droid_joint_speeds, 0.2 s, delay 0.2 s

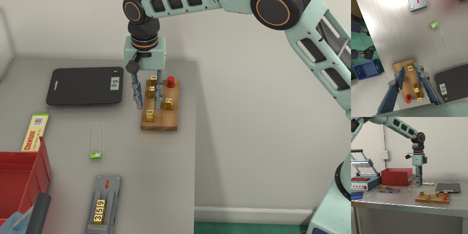R joints -17 38 -18 81 13 63 54, 597 49 999, 0 1 -100, 85 53 0, 33. Torso joints 372. Camera -2 787 1829, 42 -60 -68, -83 -56 -1

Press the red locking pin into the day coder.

[0.45, 0.25, -0.02, -0.50, 0.00, 0.27, -0.37, 0.76, 0.000]
